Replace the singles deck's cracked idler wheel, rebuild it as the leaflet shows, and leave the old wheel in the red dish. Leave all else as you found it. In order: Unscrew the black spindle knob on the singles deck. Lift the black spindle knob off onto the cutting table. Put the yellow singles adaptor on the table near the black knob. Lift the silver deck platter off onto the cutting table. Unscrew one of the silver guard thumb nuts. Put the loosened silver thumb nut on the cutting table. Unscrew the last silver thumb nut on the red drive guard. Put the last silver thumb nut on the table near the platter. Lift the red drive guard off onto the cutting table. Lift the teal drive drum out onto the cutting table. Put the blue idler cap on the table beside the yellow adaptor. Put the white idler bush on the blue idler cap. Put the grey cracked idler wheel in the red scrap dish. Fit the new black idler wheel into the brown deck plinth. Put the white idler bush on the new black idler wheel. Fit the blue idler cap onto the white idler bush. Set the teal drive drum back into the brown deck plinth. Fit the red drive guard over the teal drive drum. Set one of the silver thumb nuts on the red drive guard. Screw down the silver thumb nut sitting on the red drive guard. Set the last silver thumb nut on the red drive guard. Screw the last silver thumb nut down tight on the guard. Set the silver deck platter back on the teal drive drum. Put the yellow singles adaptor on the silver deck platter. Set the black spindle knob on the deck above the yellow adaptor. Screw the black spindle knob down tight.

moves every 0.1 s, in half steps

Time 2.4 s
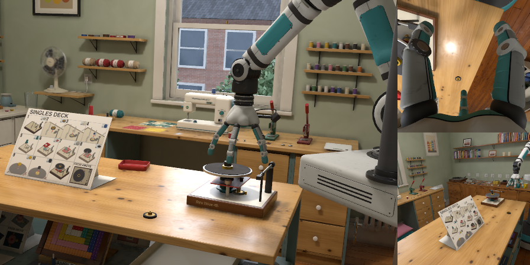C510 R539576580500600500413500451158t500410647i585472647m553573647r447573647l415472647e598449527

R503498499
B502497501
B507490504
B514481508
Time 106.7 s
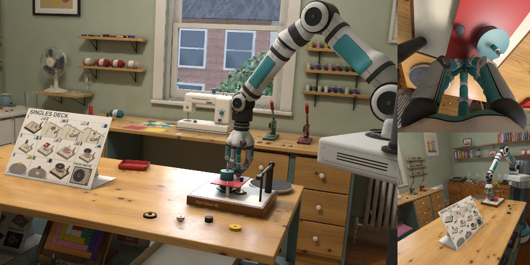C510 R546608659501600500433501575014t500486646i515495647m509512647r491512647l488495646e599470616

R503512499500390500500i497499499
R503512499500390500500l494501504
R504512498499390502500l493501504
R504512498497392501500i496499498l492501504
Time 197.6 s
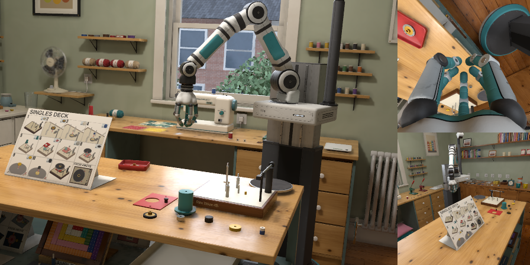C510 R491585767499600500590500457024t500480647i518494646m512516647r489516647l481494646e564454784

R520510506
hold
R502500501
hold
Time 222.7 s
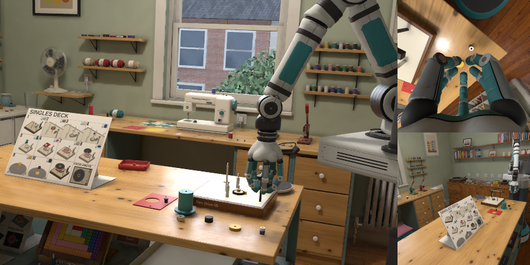C510 R559604579500600501436501423025t500479647i520493647m512517647r488517647l480494647e608452578

R509562465
R506550487
R503528499
hold
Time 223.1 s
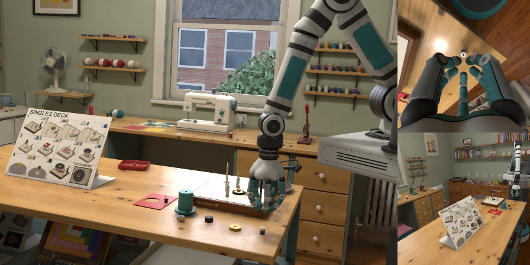C510 R560615574500600500436501423025t500479647i520493647m512517647r488517647l480494647e599458575

hold
hold
hold
hold
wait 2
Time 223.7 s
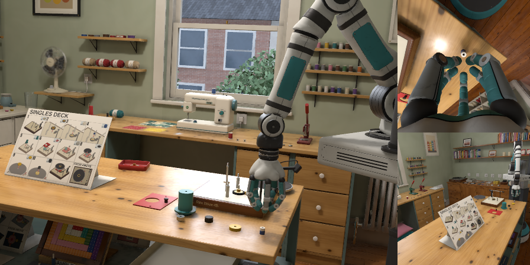C510 R560615574500600500436500423025t500479647i520493647m512517647r488517647l480494647e599458575

R502524501
R500550500500502500500
R501566498
R503562499
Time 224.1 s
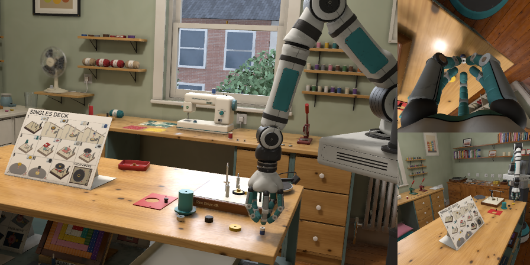C510 R559626574501600500436500423025t500479647i520493647m512517647r488517647l480494647e591464575

R502546501
R503528502
R503512499
R503502499
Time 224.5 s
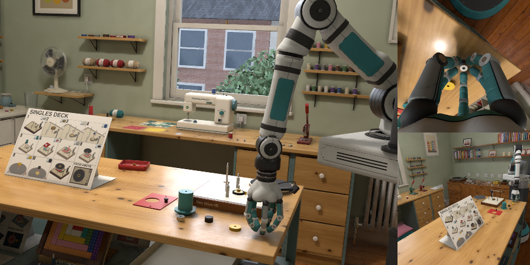C510 R559631574500600500436500423025t500479647i520493647m512517647r488517647l480494647e585470575

hold
hold
Rt500504500i497501500m497496500r503497500l504501500
Rt500505500i495502500m496495500r504495500l505502500
Rt500505500l505502500
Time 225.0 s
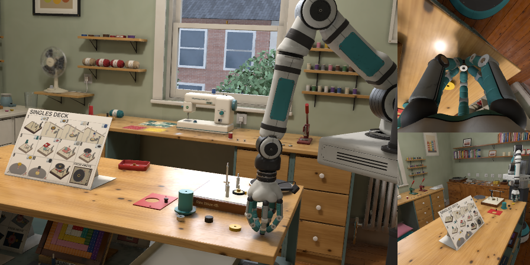C510 R559631574500600500436500423018t500483647i517494647m510513647r490514647l483495647e585470575

Rt500505500i495502500m497495500r504495500l506502500
Rt500501499i498501499m498498499r502498499l502501499
Rt500505497i494502496m495493495r505494495l507502495
Rt500509495i489504493m492488491r507489492l512504492
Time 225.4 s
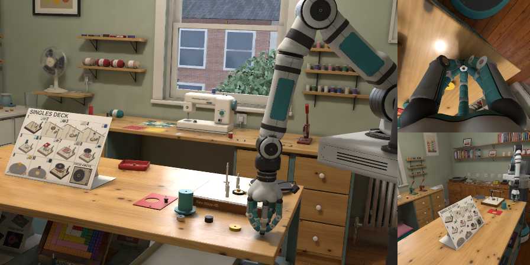C510 R559631574500600500436500423013t500485646i514496646m508512647r492511647l486496646e585470575

Rt500511494i486504492m490487490r508488491l514504491
Rm491488491
Ri488504493l513505493
Rl512505493
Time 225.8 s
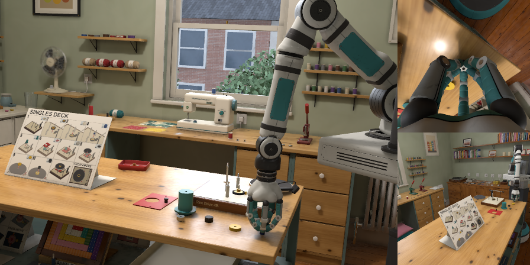C510 R559631574500600500436500423011t500486646i513496646m507511646r493510646l487495646e585470575

hold
hold
R502480501
R502458501
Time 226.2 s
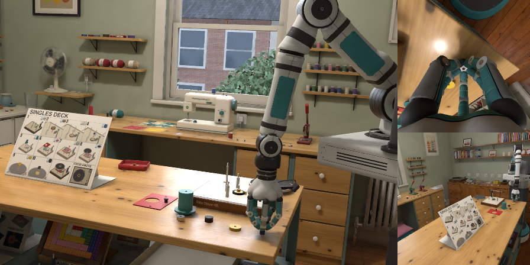C510 R559629574500600500436500423011t500486646i513496646m507511646r493510646l487495646e586469575

R500434507
R499416519
R496406535i487503493m492487491r507490493l512506493
R493406553
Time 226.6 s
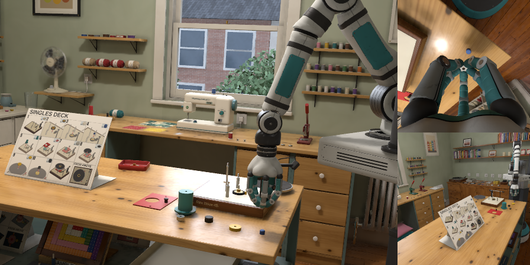C510 R558611580500600500436500423011t500486646i513496646m508511646r493510646l487496646e600457578

R488416572
R485428584
R484442593
R482452599
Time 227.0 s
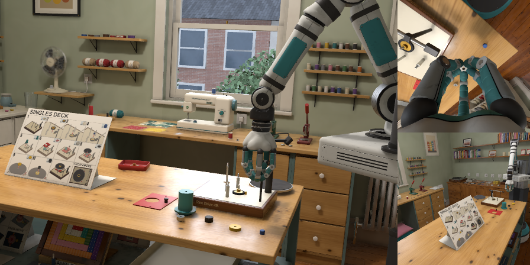C510 R555597595500600500436500423011t500486646i513496646m508511646r493510646l487496646e612451584

R481464605
R481472608
R483482609
R481492608
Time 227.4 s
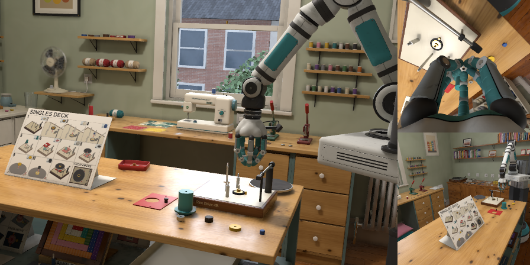C510 R550591621500600499436500423011t500486646i513496646m508511646r493510646l487496646e612452593

R481504608
R482516603m492487491l512504492
R487534580
R493552553
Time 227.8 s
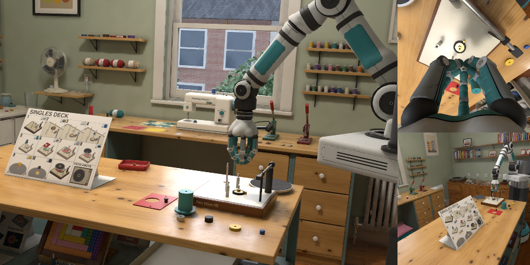C510 R546597640500600499436500423011t500486646i513496646m508511646r493510646l487496645e606458603

R498570525
R500582507
R503572499
R504552498
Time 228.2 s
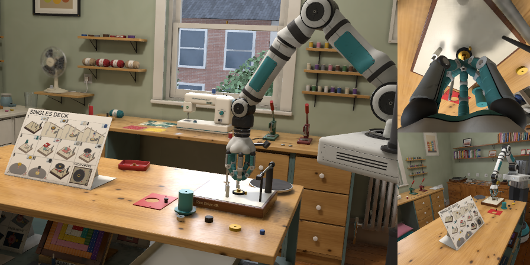C510 R546612643501600500436500423011t500486646i513496646m508511646r493510646l487496645e598467610

R504524498
R504506498
R503498499t500511494i487503492r506491494l511504494
hold
